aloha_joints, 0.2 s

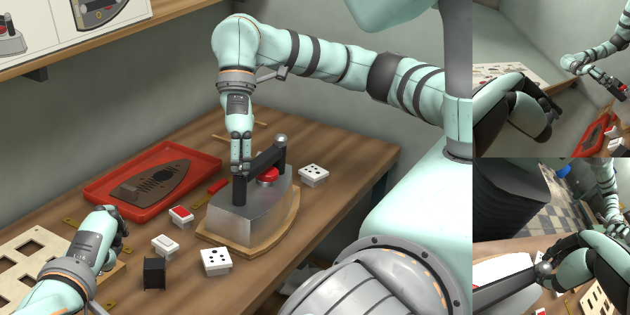R joints 72 56 -41 100 -102 113 79, 458 -145 139, 0 0 -100, -54 84 0, 18, tips 12 24 104, 21 56 106, 4 54 104. L joints 33 79 -35 125 14 24 47, 451 131 166, 33 -78 -53, -20 49 -85, 0, tips 18 -37 67, 15 -39 104, 5 -37 62. Torso joints 173. Base. Camera -43 596 650, 49 -72 -49, -82 -58 3
[0.575, 1.382, -0.614, 2.183, 0.241, 0.413, 0.813, 0.00, 0.018, -0.037, 0.067, 0.015, -0.039, 0.104, 0.005, -0.037, 0.062, 1.252, 0.984, -0.708, 1.738, -1.783, 1.978, 1.379, 0.22, 0.012, 0.024, 0.104, 0.021, 0.056, 0.106, 0.004, 0.054, 0.104, 0.173, 0.000, 0.000, 0.000]

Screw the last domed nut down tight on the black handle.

[0.575, 1.382, -0.615, 2.183, 0.241, 0.414, 0.813, 0.00, 0.018, -0.037, 0.067, 0.015, -0.039, 0.105, 0.005, -0.036, 0.062, 1.473, 0.945, -0.977, 1.596, -1.774, 2.220, 0.786, 0.25, 0.012, 0.022, 0.104, 0.020, 0.057, 0.106, 0.004, 0.056, 0.104, 0.173, 0.000, 0.000, 0.000]
